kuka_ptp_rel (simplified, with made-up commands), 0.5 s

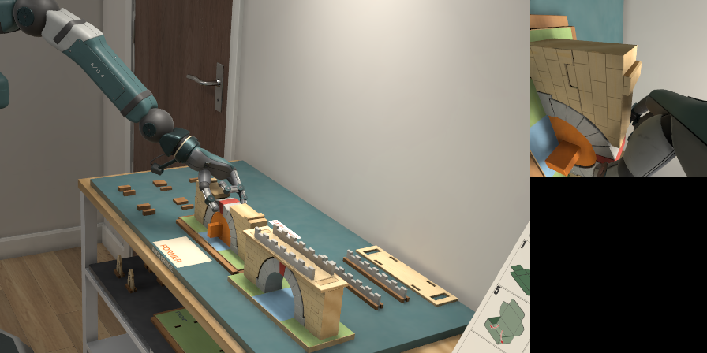R joints -44 71 61 -12 -64, 653 545 109, 77 0 -63, -1 100 -1, 35, tips 15 12 124, 15 81 125, 6 43 73. Torso joints 731. Base. Camera 1969 -173 732, -80 49 -35, 50 86 7

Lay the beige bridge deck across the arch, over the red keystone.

PTP_REL {A1 -0.73, A2 -5.28, A3 6.20, A4 -0.76, A5 1.65}
GRIP(35.6)
